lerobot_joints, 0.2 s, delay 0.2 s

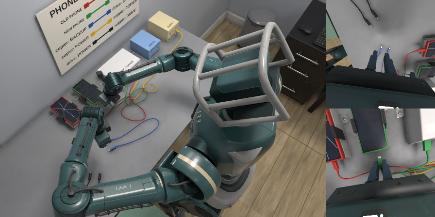R joints 74 -1 -84 64 57 -80 65, 559 59 63, 31 1 -95, 1 -100 -1, 12. L joints 114 55 -121 116 98 -74 128, 405 242 142, -1 0 -100, 95 -32 -1, 20. Torso joints 435. Base. Camera -4 475 1122, 27 -44 -85, -80 -60 5
{"right_j1.pos": 73.8, "right_j2.pos": -0.9, "right_j3.pos": -84.1, "right_j4.pos": 64.0, "right_j5.pos": 56.8, "right_j6.pos": -80.3, "right_j7.pos": 65.5, "right_grip.pos": 10, "left_j1.pos": 114.1, "left_j2.pos": 54.9, "left_j3.pos": -121.1, "left_j4.pos": 116.0, "left_j5.pos": 98.1, "left_j6.pos": -74.4, "left_j7.pos": 127.7, "left_grip.pos": 18, "t1.pos": 434.9, "forward.pos": 0.0, "left.pos": 0.0, "turn_left.pos": 0.0}

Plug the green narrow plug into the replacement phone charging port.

{"right_j1.pos": 73.2, "right_j2.pos": -3.6, "right_j3.pos": -84.2, "right_j4.pos": 58.6, "right_j5.pos": 56.3, "right_j6.pos": -78.2, "right_j7.pos": 63.5, "right_grip.pos": 0, "left_j1.pos": 114.0, "left_j2.pos": 54.9, "left_j3.pos": -121.1, "left_j4.pos": 116.0, "left_j5.pos": 98.2, "left_j6.pos": -74.4, "left_j7.pos": 127.7, "left_grip.pos": 18, "t1.pos": 434.9, "forward.pos": 0.0, "left.pos": -0.2, "turn_left.pos": 0.0}
